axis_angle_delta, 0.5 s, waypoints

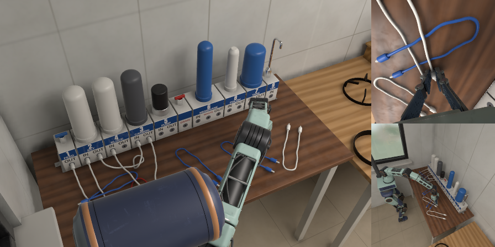R 531 -506 23, 9 -19 -98, 90 44 0, 14. Base. Camera -308 193 1298, 62 -27 -74, -40 -92 -1

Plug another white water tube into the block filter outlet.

position: -0.2 7.3 17.9; rotation: -0.10 -0.09 0.99 8.5; gripper: 0.0
base: 0.0 0.0 0.0
